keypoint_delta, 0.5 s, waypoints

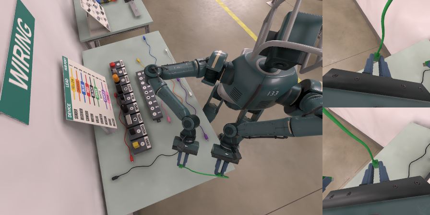R 59 762 110, -19 69 -70, -96 1 27, 15. L 228 774 73, -23 64 -74, -96 -1 29, 15. Base. Camera 1740, -4 88 47, 100 5 0

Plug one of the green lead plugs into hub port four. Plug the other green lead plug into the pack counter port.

R500500500485500504514500496 L500500500515500496486500505 B496493460
